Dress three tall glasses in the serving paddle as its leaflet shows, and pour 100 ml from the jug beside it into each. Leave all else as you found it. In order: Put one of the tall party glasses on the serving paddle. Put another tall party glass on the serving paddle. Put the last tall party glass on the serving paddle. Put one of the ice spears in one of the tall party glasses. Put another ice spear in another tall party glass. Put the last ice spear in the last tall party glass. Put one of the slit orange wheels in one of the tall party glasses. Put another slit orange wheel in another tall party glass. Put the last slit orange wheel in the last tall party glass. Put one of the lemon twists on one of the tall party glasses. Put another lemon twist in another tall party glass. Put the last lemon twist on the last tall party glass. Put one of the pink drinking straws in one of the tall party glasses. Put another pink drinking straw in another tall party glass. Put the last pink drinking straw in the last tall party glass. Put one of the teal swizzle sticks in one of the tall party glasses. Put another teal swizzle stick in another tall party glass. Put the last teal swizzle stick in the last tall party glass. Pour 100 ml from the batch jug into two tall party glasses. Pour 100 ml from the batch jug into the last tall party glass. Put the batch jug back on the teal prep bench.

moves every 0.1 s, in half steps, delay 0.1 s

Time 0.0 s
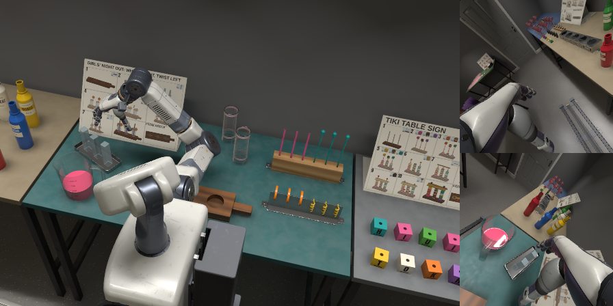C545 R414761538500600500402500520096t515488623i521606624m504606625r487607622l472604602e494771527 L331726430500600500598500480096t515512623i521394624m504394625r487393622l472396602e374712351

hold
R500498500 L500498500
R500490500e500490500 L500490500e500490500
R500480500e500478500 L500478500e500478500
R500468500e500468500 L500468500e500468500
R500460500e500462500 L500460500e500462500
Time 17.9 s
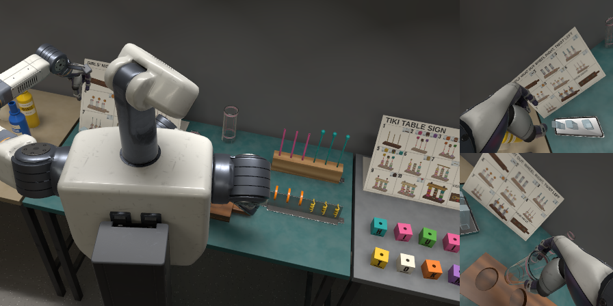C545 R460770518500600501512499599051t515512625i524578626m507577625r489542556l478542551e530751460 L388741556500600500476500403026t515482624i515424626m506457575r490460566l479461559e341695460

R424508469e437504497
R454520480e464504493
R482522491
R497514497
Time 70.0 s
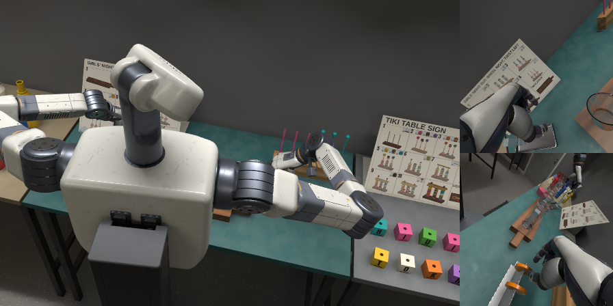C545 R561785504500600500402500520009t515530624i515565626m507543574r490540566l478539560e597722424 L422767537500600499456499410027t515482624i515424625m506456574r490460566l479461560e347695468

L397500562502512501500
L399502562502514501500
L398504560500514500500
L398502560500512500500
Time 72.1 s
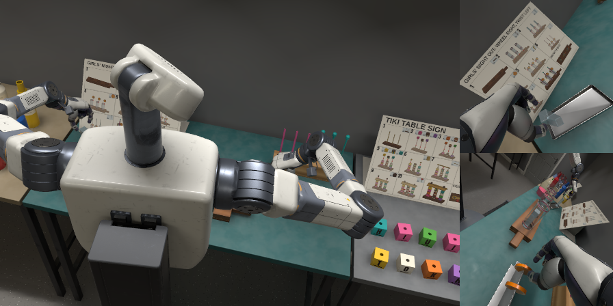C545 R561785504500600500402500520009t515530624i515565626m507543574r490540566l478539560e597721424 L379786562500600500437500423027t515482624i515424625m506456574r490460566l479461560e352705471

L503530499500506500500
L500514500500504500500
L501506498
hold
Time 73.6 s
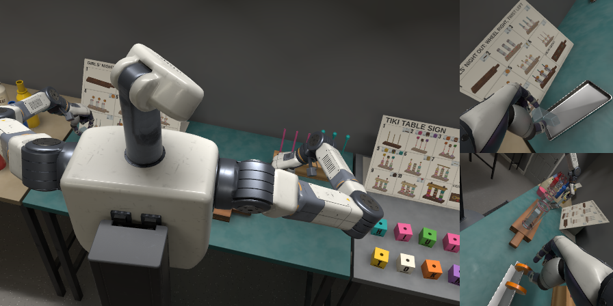C545 R561785504500600500402500520009t515530624i515565626m507543574r490540566l478539560e597721424 L379791562500600500434500425016t516476624i515432626m506456574r490460566l479461560e356710472

Lt499496500i500505500
Lt499496500i500505500
Lt500499499i500502499
Lt501494498i501506498m500500499r500500499l500500499
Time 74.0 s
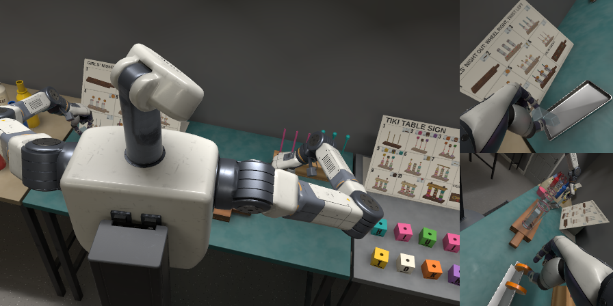C545 R561785504500600500402500520009t515530624i515565626m507543574r490540566l478539560e597721424 L379791562500600500434500425012t515473625i515436626m506456574r490460566l479461560e356710472

Lt501491497i501509497m500500497r500500497l500500497
L500488500t501491498i501508498l501500497
L500464500m500500497r500500497
L508438495500498500500m500500497r500500497l501499498
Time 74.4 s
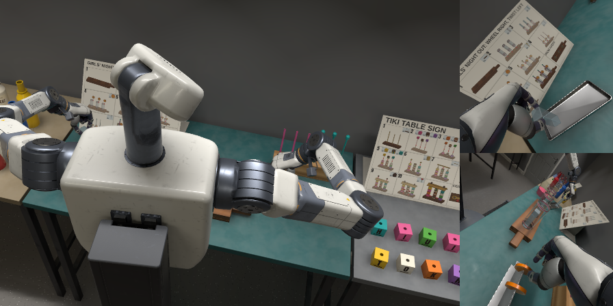C545 R561785504500600500402500520009t515530624i515565626m507543574r490540566l478539560e597721424 L379790562500600500434500425011t515472624i515437625m506456572r490460563l479461557e355709472

L527420480500492500500m500500497l500500498e455440477
L548418465500488500500m500500497r500500497l500500498e451430471
L569428449500482500500m500500497r500499497l500500498
L581442439498480499500
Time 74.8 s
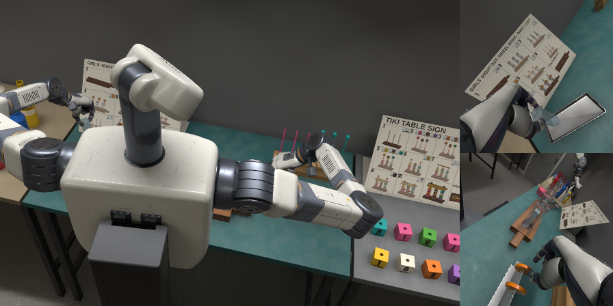C545 R561785504500600500402500520009t515530624i515565626m507543574r490540566l478539560e597722424 L385775558500600500438500421011t515472624i515437625m507456568r490460560l479460554e348699468

L586446436498478499500m500500497r500499497l500499498
L585448438498478499500
L585446438501478498500m500500497r500499498l500499498
L584446438501478498500
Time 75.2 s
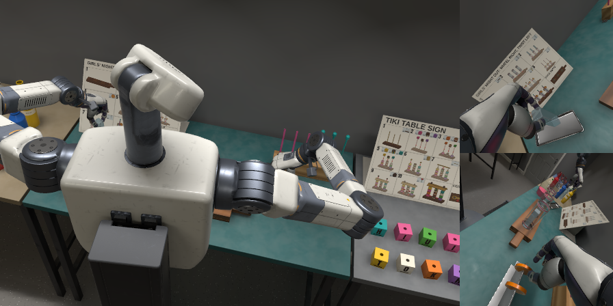C545 R561785504500600500402500520009t515530624i515565626m507543574r490540566l478539560e597722424 L402764545499600500450500413011t515472624i515437625m507456565r490459557l478459552e342689463

L584446438498478499500
L584448438498478499500m500499499r499498499l500499500
L585448440498478499500
L585450440500478500500e528488538
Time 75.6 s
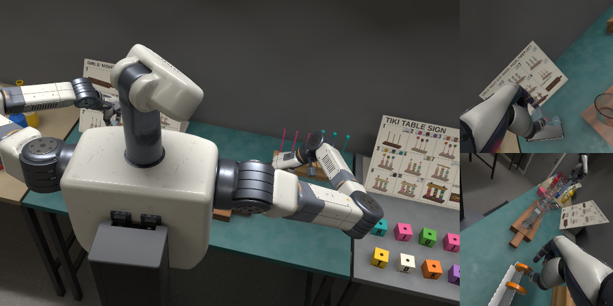C545 R561785504500600500402500520009t515530624i515565626m507543574r490540566l478539560e597722424 L419753532500600500464500407011t515472624i515437625m507455563r490457556l478458551e342688463

L588452437500478500500
L586464436498484499500
L584482438498490499500
L574496447
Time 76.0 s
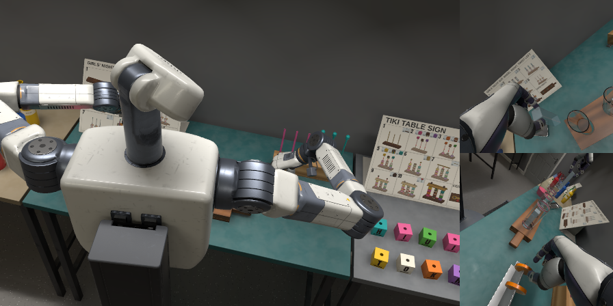C545 R561785504500600500402500520009t515530624i515565626m507543574r490540566l478539560e597721424 L436745520500600500477500403011t515472624i515437625m507455563r489457556l478458551e349687472

L554502460
L530504477
L513502488
hold
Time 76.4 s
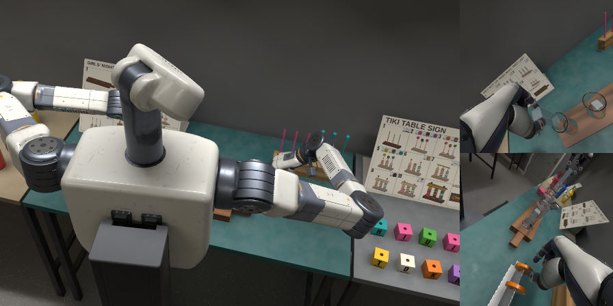C545 R561785504500600500402500520009t515530624i515565626m507543574r490540566l478539560e597721424 L446745513500600500478500403011t515472624i515437625m507455563r489457556l478458551e357689480

L500500500
hold
hold
hold
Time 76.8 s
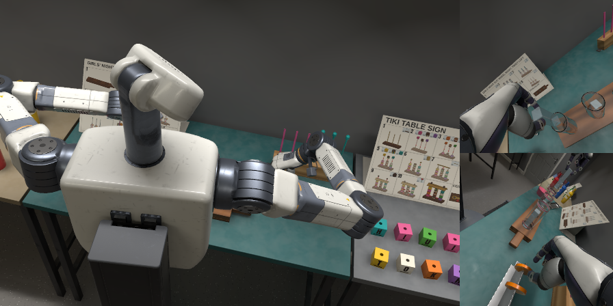C545 R561785504500600500402500520009t515530624i515565626m507543574r490540566l478539560e597721424 L446745512500600500478500403011t515472624i515437625m507455563r489457556l478458551e357689480

hold
L500516500
L502534501499498502500e509514505
L502552501e507520505
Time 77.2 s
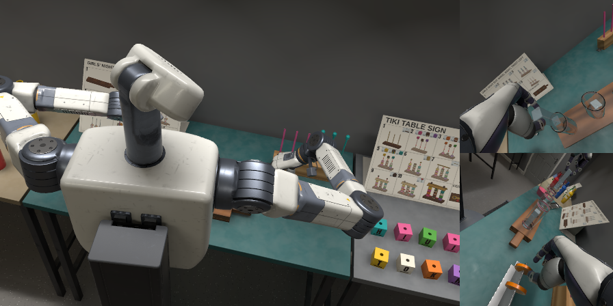C545 R561785504500600500402500520009t515530624i515565626m507543574r490540566l478539560e597721424 L446746513500600500478500403011t515472624i515437625m507455563r489457556l478458551e357690480

L502558501e506524502
L499564497e503532497
L498564493e504536495
L498566493e504536495
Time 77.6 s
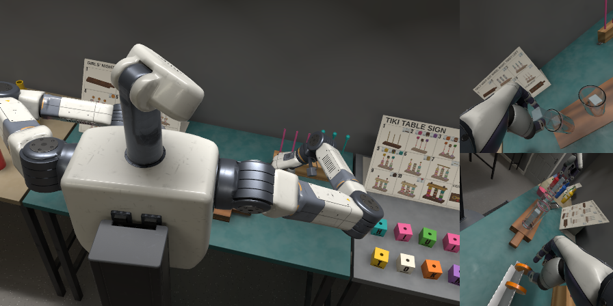C545 R561785504500600500402500520009t515530624i515565626m507543574r490540566l478539560e597722424 L446759512499600500478499402011t515472624i515437625m507455563r489457556l478458551e359695480

L500560496e506532496
L500550496e503524497
L500536496
L499520497
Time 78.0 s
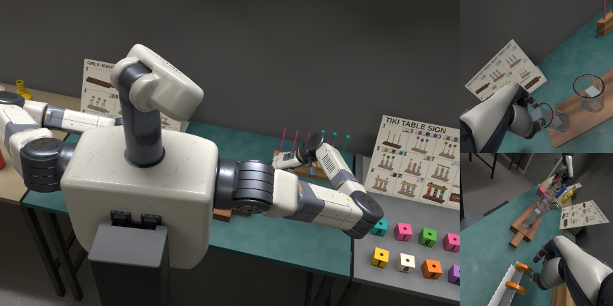C545 R561785504500600500402500520009t515530624i515565626m507543574r490540566l478539560e597722424 L446770511499600500478500402011t515472624i515437625m507455563r489457556l478458551e360701480

hold
hold
L500498500
hold
hold
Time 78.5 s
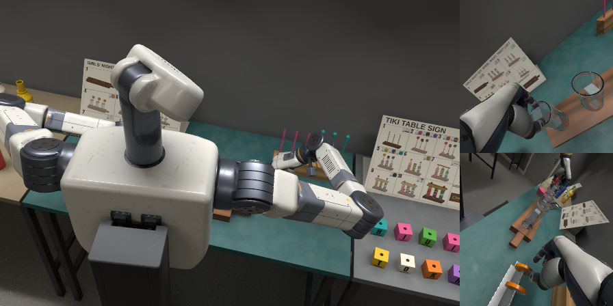C545 R561785504500600500402500520009t515530624i515565626m507543574r490540566l478539560e597722424 L446772511499600500478500402011t515472624i515437625m507455563r489457556l478458551e360702479

R497512503 Lt500496499i500504499
R494526504 Lt500501500i500501500
R494538504500498500500 L500498500t500502500i500498500
R499540502 L499494502t500504500i500496500
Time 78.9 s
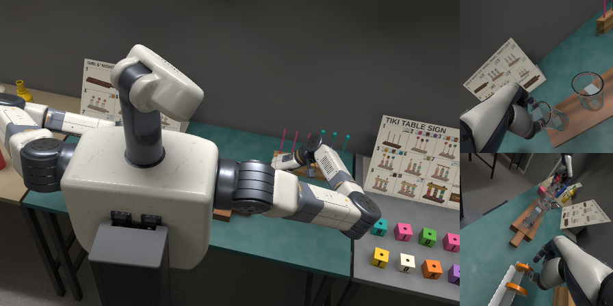C545 R561788504500600500402500520009t515530624i515565626m507543574r490540566l478539560e596723425 L446772511499600500479500402013t515474624i515436626m507455563r489457556l478458551e360702479

R500536500 L499478502t500510500i500488500m500500502r500501502l500501501
R501526498 L494458504t500508500m500503504r501504504l501502505
R500514500 L477442517t500505500i500493500m500502507r500501504l500501503
L455440534500502500500m500501507r500502504l501502505
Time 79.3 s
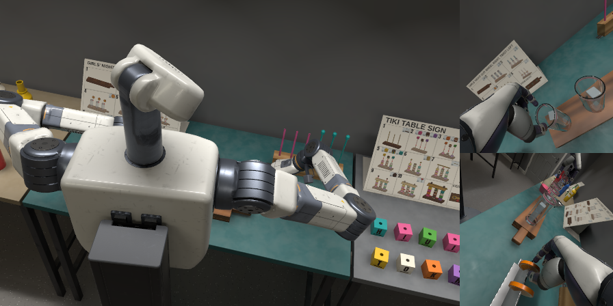C545 R561794504500600500402500519009t515530624i515565626m507543574r490540566l478539560e594726425 L445766512499600500478500402026t515482624i515425626m507457566r490459559l478460554e359700479

L432448549m500500506r500500506l501501504e450448464
L420462559m500499504
L416468564m500499503
L416470562r500500502l500500501
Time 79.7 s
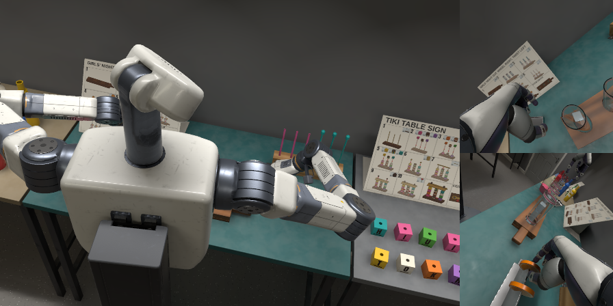C545 R561795504500600500402500519009t515530624i515565626m507543574r490540566l478539560e594727426 L432757522499600500478500403027t515482624i515424626m507457573r490460565l479461558e350691473

L418468563
L416470562
L416470562e475474469
L416470564500502500500
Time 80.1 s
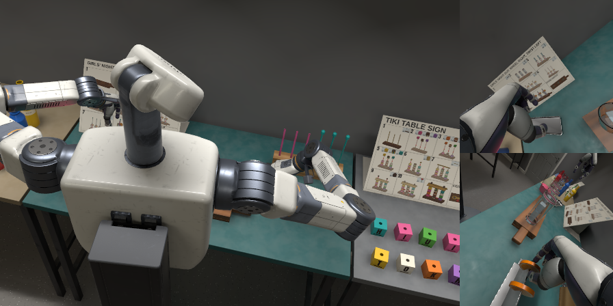C545 R561795504500600500402500519009t515530624i515565626m507543574r490540566l478539560e594727426 L415751535499600500478499403027t515482624i515424626m507456574r490460566l479461559e343687465

L416470564
L416472562
L420470559
L431474553
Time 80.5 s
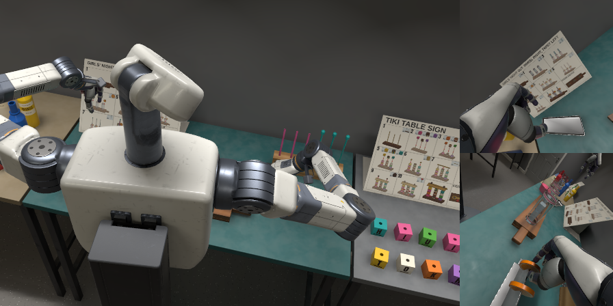C545 R561795504500600500402500519009t515530624i515565626m507543574r490540566l478539560e594727426 L400745546500600499477499403027t515482624i515424626m507456574r490460566l479461559e340683461

L446480540
L464488527
L482492514
hold
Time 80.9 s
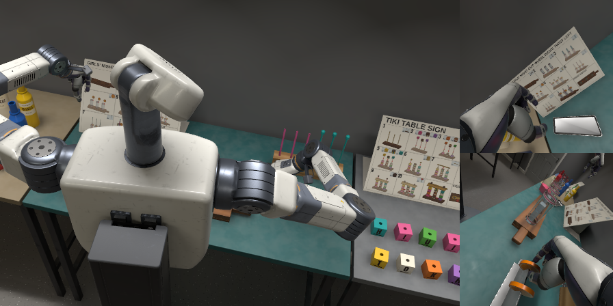C545 R561795504500600500402500519009t515530624i515565626m507543574r490540566l478539560e594727426 L388741555500600499477499403027t515482624i515424626m507456574r490460566l479461559e340682461

hold
hold
Rt500506500i501493500
L500502500501500498500
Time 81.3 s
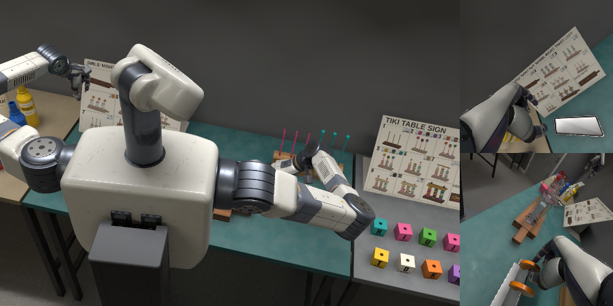C545 R561795504500600500402500519009t515530624i515565626m507543574r490540566l478539560e594727426 L388741555500600500477499403027t515482624i515424626m507456574r490460566l479461559e340682461

Rt500506500i501493500
Rt500505500i501493500 L500500500
Rt500505500i501493500
Rt500503500
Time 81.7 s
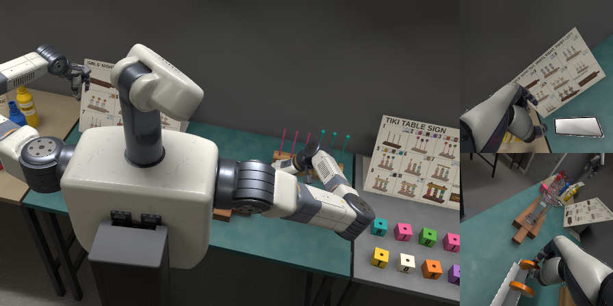C545 R561795504500600500402500519000t515536625i516557626m506543574r490540566l478539560e594727426 L388741555500600500477500403027t515482624i515424626m507456574r490460566l479461559e340682461

Rt501505498i501493497m500500499
Rt501509496i501490496m500500497r500500497l500500497
R500498500t501512496i501489496l501500497
R500478500t501512496i502489496m500500497r500500497
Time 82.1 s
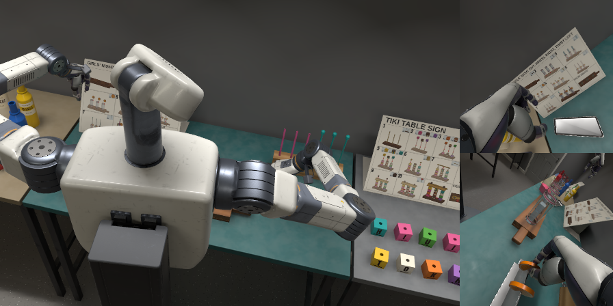C545 R561795504500600500402500519000t515537624i516554626m506543573r490540564l478539558e594726426 L388741555500600500477500403027t515482624i515424626m507456574r490460566l479461559e340682461

R498456499500502500500m500500497r500500497l501501497
R489440500500506500500t501510497m500500497
R476438502499512502500
R454436504499524502500m500500497r500500497l500500498
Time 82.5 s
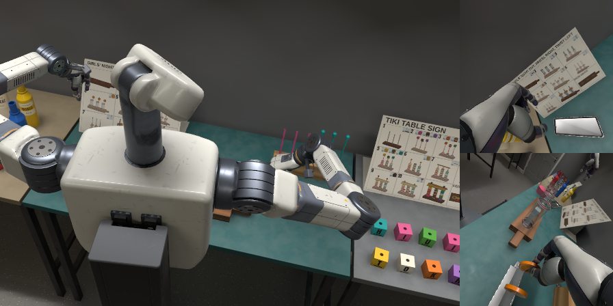C545 R559786504500600500402500522000t515537624i516554626m507543569r490540561l479540555e596723424 L388741555500600500477500403027t515482624i515424626m507456574r490460566l479461559e340682461

R434436505500534500500
R421436504500538500500
R419436506500540500500t502510496m500500497r500501498l500501498
R419436506499542502500
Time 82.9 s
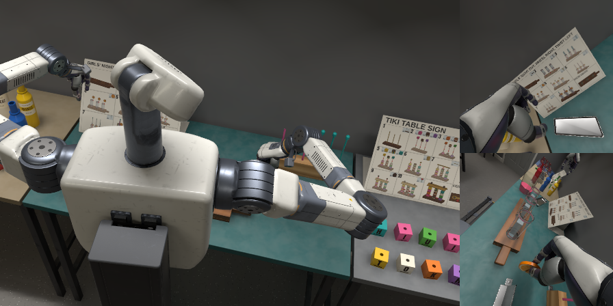C545 R548774505500600500408500540000t515537624i516554626m507543567r490540559l479540553e599720422 L388741555500600500477500403027t515482624i515424626m507456574r490460566l479461559e340682461

R417436505499542502500
R414448506499542502500m500501498r499501499l500501499
R412460507500542500500
R407474508500542500500
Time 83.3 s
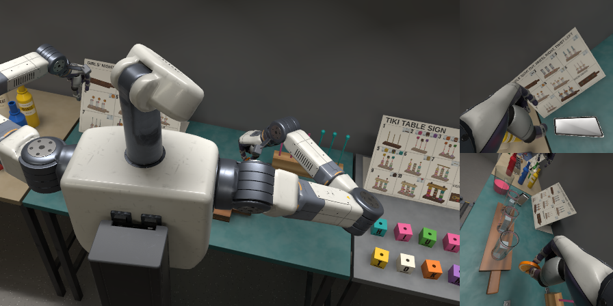C545 R529761506500600500426500567000t515537624i516554626m507544563r490542557l478542551e597721426 L388741555500600500477500403027t515482624i515424626m507456574r490460566l479461559e340682461

R404486506500542500500r500502499
R400496505500542500500
R399500507500542500500
R399502507500542500500
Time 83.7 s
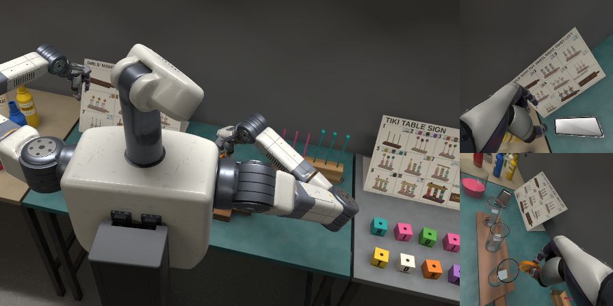C545 R512759507500600500445500584000t515537624i516554626m507544563r490543556l478542551e587732436 L388741555500600500477500403027t515482624i515424626m507456574r490460566l479461559e340682461

R399502507500542500500
R399500507502542501500
R401502507500540500500
R399502507501542498500
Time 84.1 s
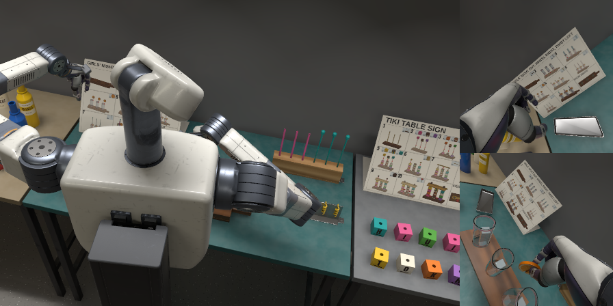C545 R490759509499600500475500597000t515537624i516554626m507544563r490543556l478542551e566744447 L388741555500600500477500403027t515482624i515424626m507456574r490460566l479461559e340682461

R399502507501542498500
R397502506501542498500
R399502507500540500500e374504533
R405500507500538500500e382494528
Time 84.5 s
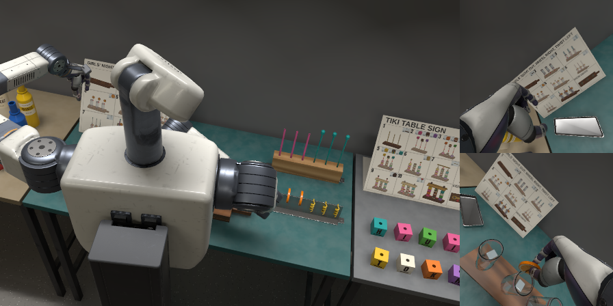C545 R469759510500600500504500600000t515537624i516554626m507544563r490543556l478542551e540749456 L388741555500600500477500403027t515482624i515424626m507456574r490460566l479461559e340682461

R414502506500536500500e399484528
R438512504500526500500e439478526
R465522502500514500500e477482521
R489518502e498490510
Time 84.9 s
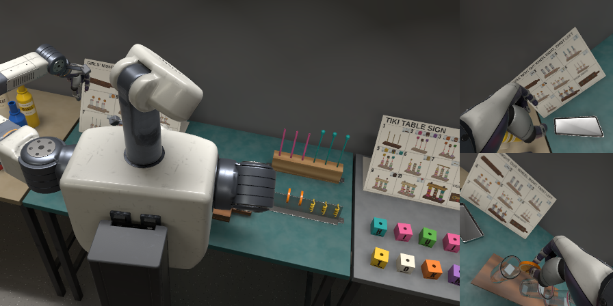C545 R454761512500600500526500597000t515537624i516554626m507544563r490543556l478542551e520747462 L387741555500600500477500403027t515482624i515424626m507456574r490460566l479461559e340682461

Re503496503
R502500501502500501500
R501500498
R499500497500500500500
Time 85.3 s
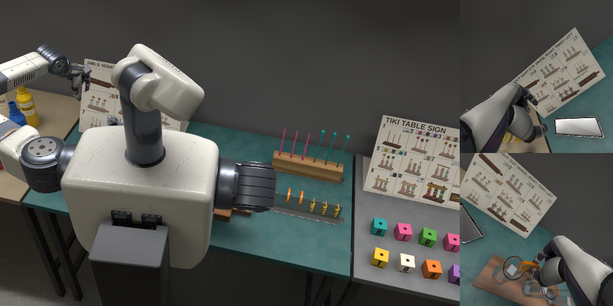C545 R453763512500600500527500596000t515537624i516554626m507544563r490543556l478542551e520745463 L388741555500600500477500403027t515482624i515424626m507456574r490460566l479461559e340682461

hold
hold
hold
R500502500t503511497m500501500
R499506497e504498506
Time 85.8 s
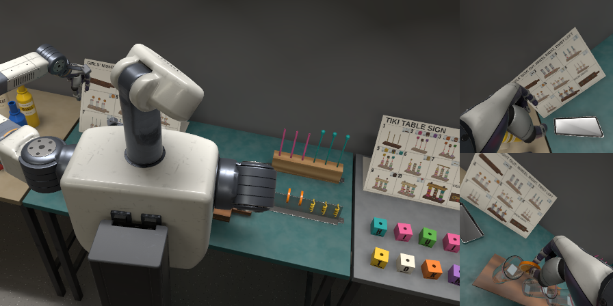C545 R453763511500600500527500596000t515537624i516554626m507545563r490543556l478542551e520745463 L388741555500600500477500403027t515482624i515424626m507456574r490460566l479461559e340682461

R499510497e508494507
R501512498e510494508
R500512500e509494505
R500514500e507498505
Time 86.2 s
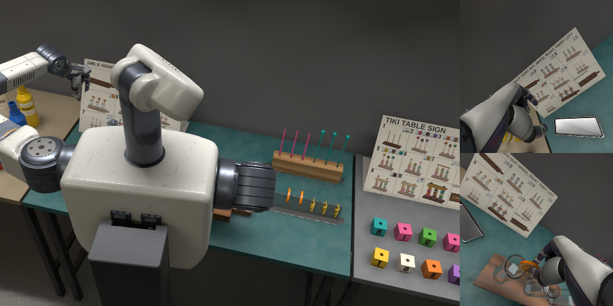C545 R453765511500600500527500596000t516537624i516554626m507545563r490543556l478542551e521745464 L388741555500600500477500403027t515482624i515424626m507456574r490460566l479461559e340682461

R500512500
R500512500
R500512500
R500512500
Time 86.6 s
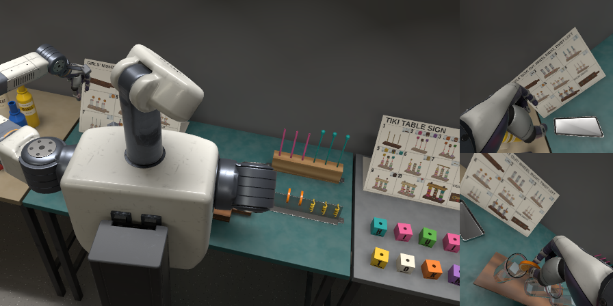C545 R453767511500600500527500596000t516537624i516554626m507545563r490543556l478542551e522745464 L388741555500600500477500403027t515482624i515424626m507456574r490460566l479461559e340682461

R500512500
R500512500
R500512500
R501512498
